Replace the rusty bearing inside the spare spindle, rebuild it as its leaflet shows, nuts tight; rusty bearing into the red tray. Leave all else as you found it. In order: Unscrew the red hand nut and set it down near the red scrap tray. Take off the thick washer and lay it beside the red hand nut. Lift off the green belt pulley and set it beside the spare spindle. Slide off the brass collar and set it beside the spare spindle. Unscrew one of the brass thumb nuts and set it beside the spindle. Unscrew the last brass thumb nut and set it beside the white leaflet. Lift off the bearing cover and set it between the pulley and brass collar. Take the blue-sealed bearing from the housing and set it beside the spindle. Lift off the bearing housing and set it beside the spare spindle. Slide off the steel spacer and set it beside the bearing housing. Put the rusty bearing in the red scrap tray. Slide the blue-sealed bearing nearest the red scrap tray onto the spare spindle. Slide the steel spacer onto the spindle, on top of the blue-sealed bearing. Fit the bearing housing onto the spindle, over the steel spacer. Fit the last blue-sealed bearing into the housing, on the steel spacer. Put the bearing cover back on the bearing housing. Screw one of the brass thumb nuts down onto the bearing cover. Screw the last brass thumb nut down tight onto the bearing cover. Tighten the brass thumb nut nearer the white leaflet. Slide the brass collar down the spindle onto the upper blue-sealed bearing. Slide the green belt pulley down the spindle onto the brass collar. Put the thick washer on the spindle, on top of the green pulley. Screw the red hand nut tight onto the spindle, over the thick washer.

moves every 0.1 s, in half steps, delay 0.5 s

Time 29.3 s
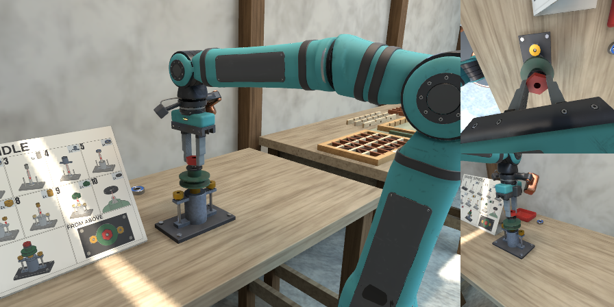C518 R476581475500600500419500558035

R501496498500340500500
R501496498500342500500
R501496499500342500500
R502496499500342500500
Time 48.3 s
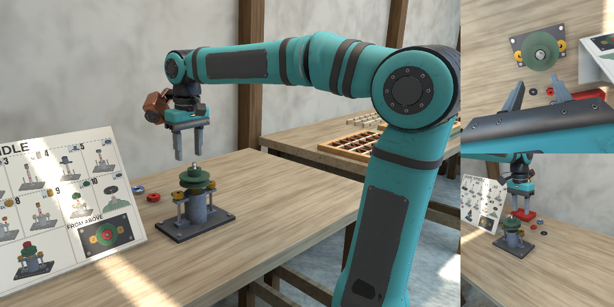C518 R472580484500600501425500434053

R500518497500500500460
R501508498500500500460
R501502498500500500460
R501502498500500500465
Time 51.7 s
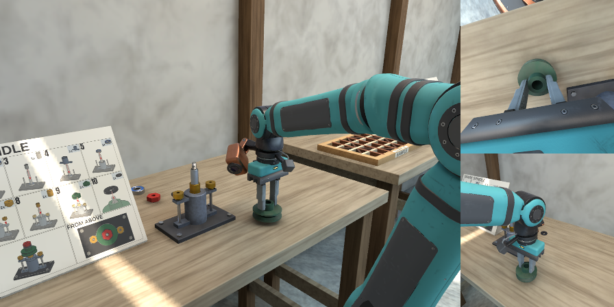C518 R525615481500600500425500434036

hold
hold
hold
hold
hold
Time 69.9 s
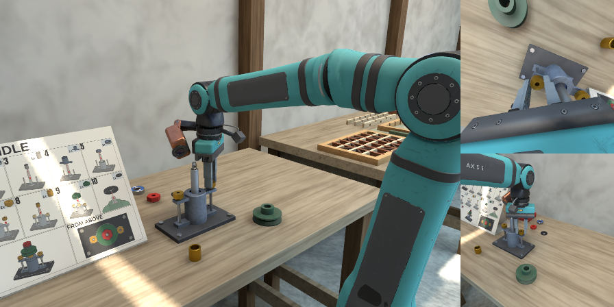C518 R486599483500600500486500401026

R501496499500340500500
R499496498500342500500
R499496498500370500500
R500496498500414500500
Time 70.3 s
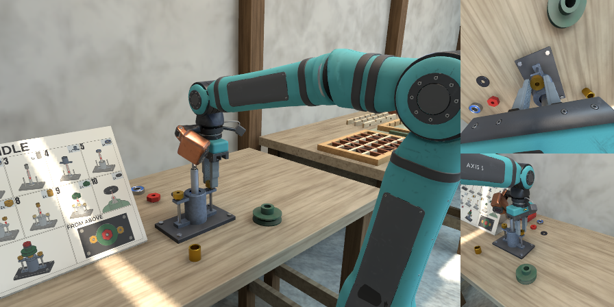C518 R486599483500600500563500422026

hold
hold
hold
hold
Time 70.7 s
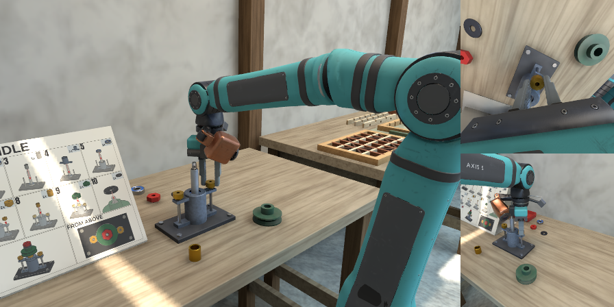C518 R486599483500600500600500494026

R500496498500500500511
hold
hold
R502502498500530500500
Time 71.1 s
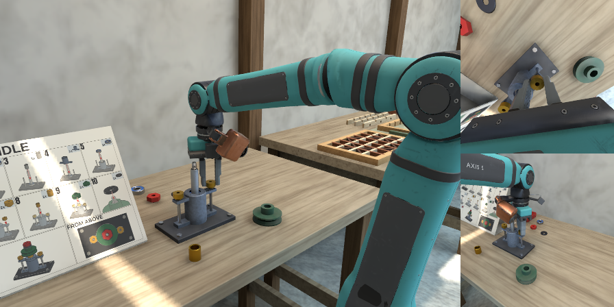C518 R486599483500600500598500522026

R502502500500574500500
R500502500500618500500
R500500500500644500500
R500500498500654500500
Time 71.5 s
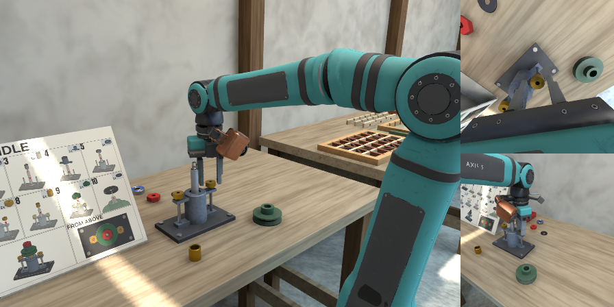C518 R486599483500600500598500522037

R501500498500658502500
R501502497501658502500
R502502499501658502500
R501502498500658500500
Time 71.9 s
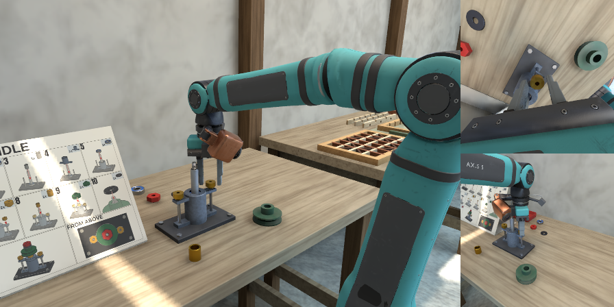C518 R486599483500600500599500485037

R501500498500660500500
R501500498500660500500
R500500500502660500500
R502502500502658500500
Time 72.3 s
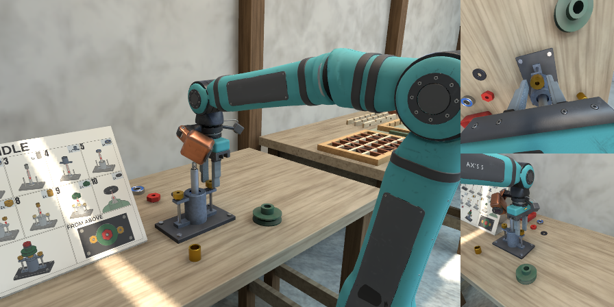C518 R486599483500600500557500418037

R502502499503658501500
R502502499501658502500
R501500499501660501500
R501500498500660500500
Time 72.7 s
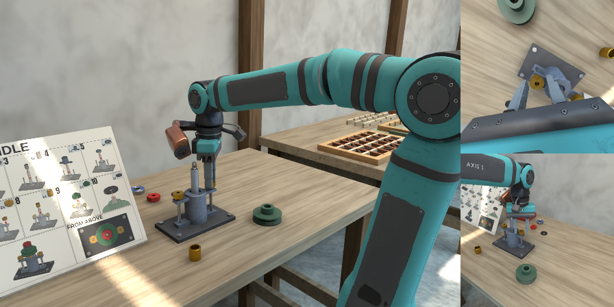C518 R486599483500600500477500403037

R501500498500660500500
R500502498500658500500
R500502498500658500500
R500502498500658500500
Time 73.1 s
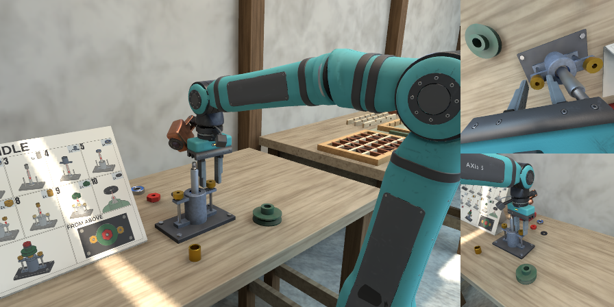C518 R486599483500600500413500451037

R502500499499660498500
R502500499500660497500
R501500499500660497500
R501502498501658498500
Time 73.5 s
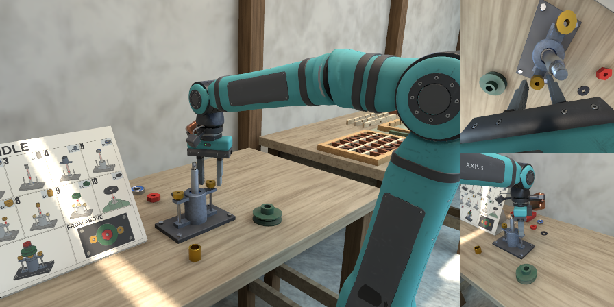C518 R486599483500600500405500531037

R500502500500638500500
R500502500500594500500
R500500500500550500463
R500500498500520500500
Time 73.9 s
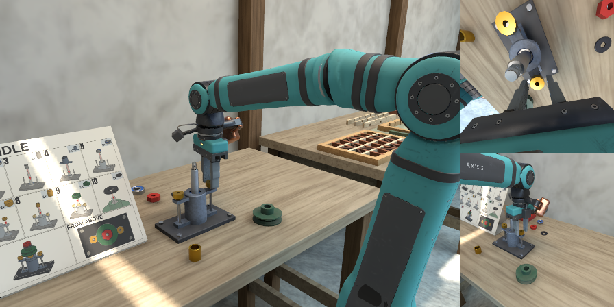C518 R486599483500600500459500591037

hold
hold
R502500499500480500500
R502500499500436500500
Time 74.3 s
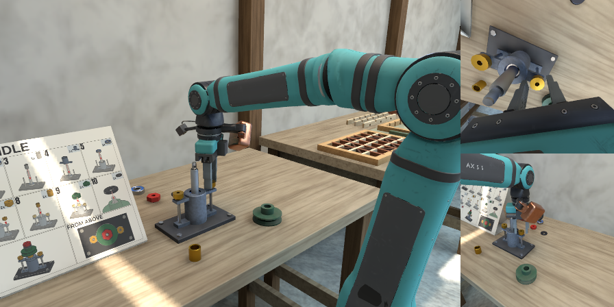C518 R486599483500600500525500597037

R502500499500392500500
R502500498500360500500
R502500498500348500500
R500500498500342500500
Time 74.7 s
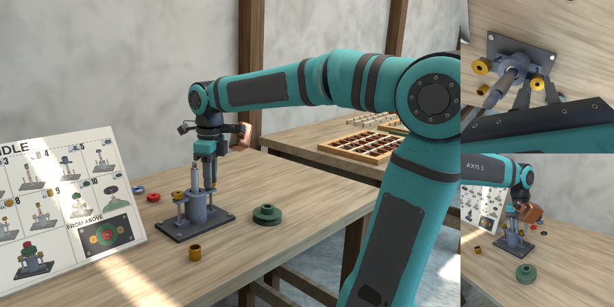C518 R486599483500600500530500595026

R501498498500342500500
R501498498500340500500
R501498499500342500500
R500498500500340500500
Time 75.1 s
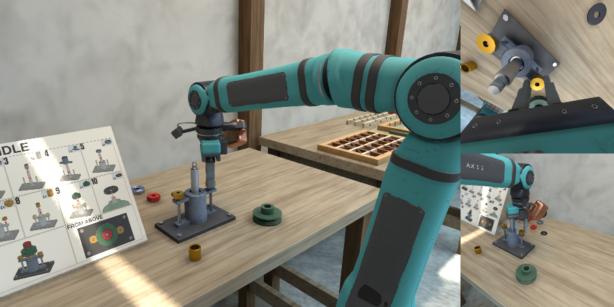C518 R486599483500600500479500598026

R500496500500342500500
R500496500500340500500
R500496500500340500500
R500496500500340500500
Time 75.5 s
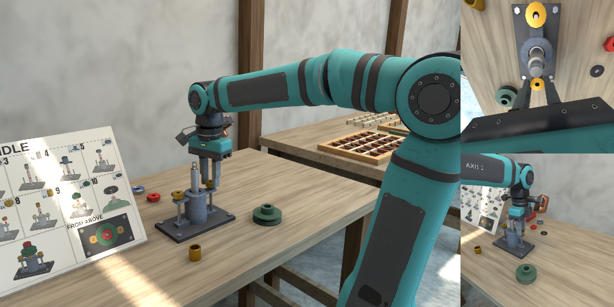C518 R486599483500600500414500550026

R500494500500340500500
R500494500500342500500
R500494500500342500500
R500494500500342500500
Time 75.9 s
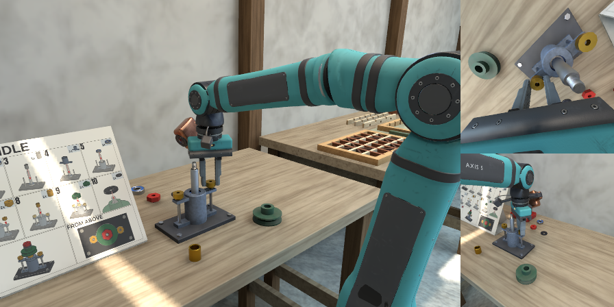C518 R486599483500600500405500470026

R499494498500340500500
R500494498500340500500
R500494498500340500500
R501494498500340500500
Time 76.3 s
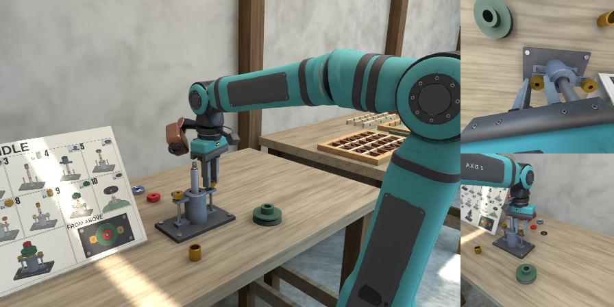C518 R486599483500600500458500409026

R501494498500342500500
R500494497500342500500
R500494497500342500500
R499494498500354500500
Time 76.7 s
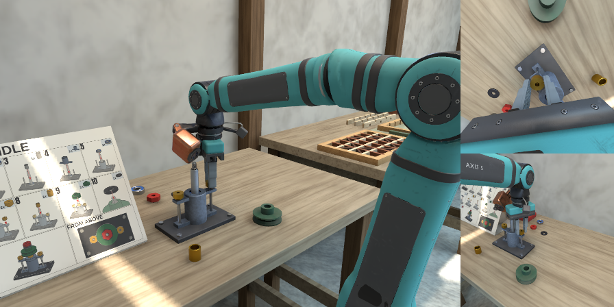C518 R486599483500600500538500408026

R500494498500396500500
R500494498500440500500
hold
hold
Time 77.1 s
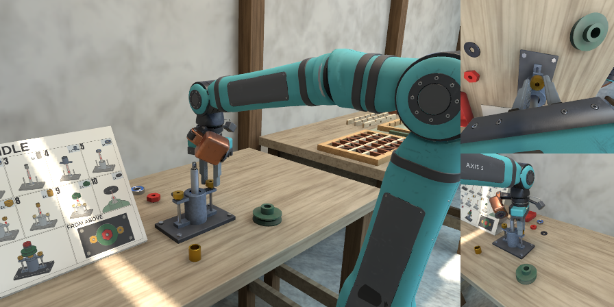C518 R486599483500600500594500466026

hold
hold
R500494498500500500511
hold
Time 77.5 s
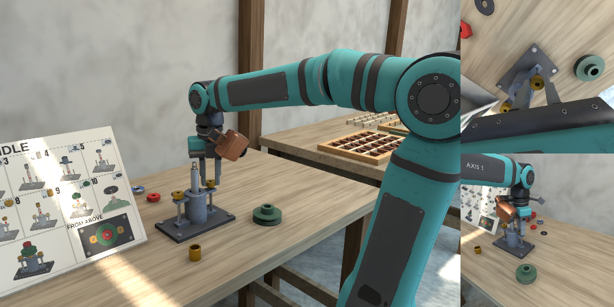C518 R486599483500600500598500519026

hold
hold
R500502498500514500500
R502502498500556500500
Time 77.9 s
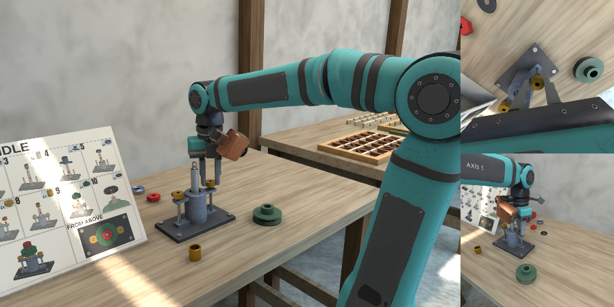C518 R486599483500600500598500522026

R500502498500600500500
R502502498500634500500
R500502500500650500500
R502502500500656500500
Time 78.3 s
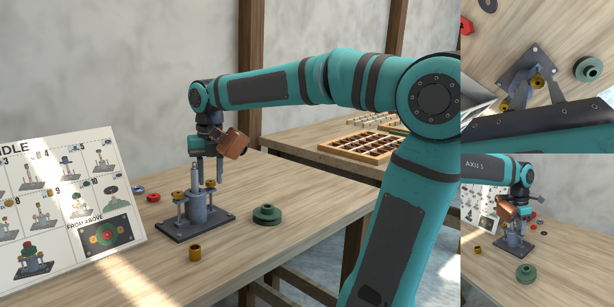C518 R486598483500600500598500522037

R500502500500658500500
R502500499500660500500
R501500499501660501500
R501500498502660501500
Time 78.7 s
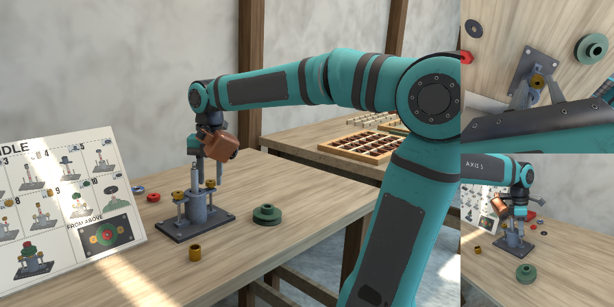C518 R486598483500600500597500474037

R501500498502658501500
R500502498500658500500
R500502498500658502500
R502502500500660502500
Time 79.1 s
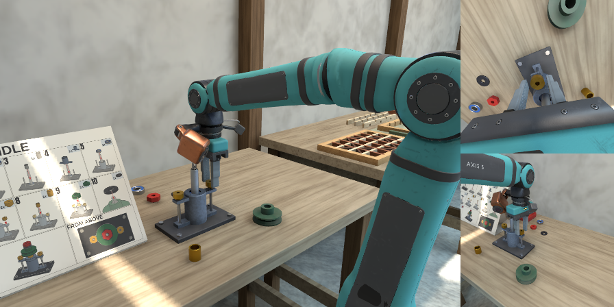C518 R486599483501600500546499411037

R502500499501660502500
R502500499500660500500
R501500498501658498500
R501500498501658498500
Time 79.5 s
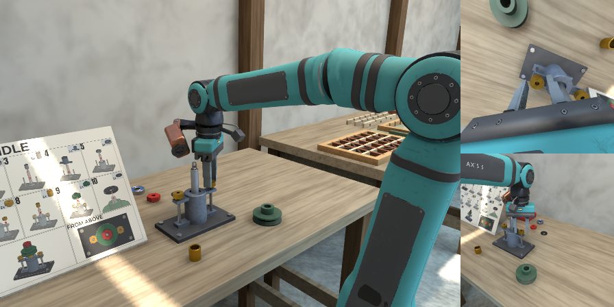C518 R486599483500600500466500406037

R501502498501658498500
R500502498500660500500
R500502498500660500500
R500500500502660499500
